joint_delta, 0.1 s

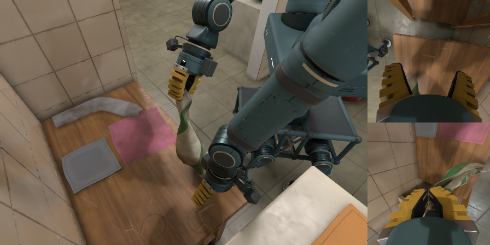R joints -61 64 -12 88 21 8 65, 451 370 870, 32 53 -79, -41 -67 -62, 0. L joints 65 40 14 114 102 -20 -29, 338 520 675, 6 7 -100, 72 69 9, 79. Torso joints 19. Camera 367 764 1231, 12 -64 -76, -99 -16 -3

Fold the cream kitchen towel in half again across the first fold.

R476495462434496604513499 L499500499500499499502499
